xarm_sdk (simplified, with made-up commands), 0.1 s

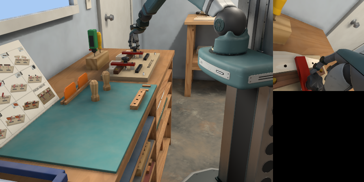R 248 -713 890, 1 0 -100, 20 -98 1, 11, tips 1 28 125, 30 65 125, 6 44 70. Base. Camera 671 857 1284, -24 -89 -39, -96 27 -3
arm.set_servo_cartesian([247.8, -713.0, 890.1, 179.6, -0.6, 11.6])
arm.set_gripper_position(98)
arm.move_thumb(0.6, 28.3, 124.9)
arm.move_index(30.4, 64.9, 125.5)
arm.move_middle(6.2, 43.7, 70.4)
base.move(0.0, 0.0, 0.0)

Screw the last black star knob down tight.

arm.set_servo_cartesian([248.3, -713.1, 890.3, 179.6, -0.7, 11.7])
arm.set_gripper_position(0)
arm.move_thumb(16.8, 42.7, 120.4)
arm.move_index(20.3, 53.5, 120.5)
arm.move_middle(6.2, 43.7, 70.1)
base.move(0.1, 0.1, 0.0)
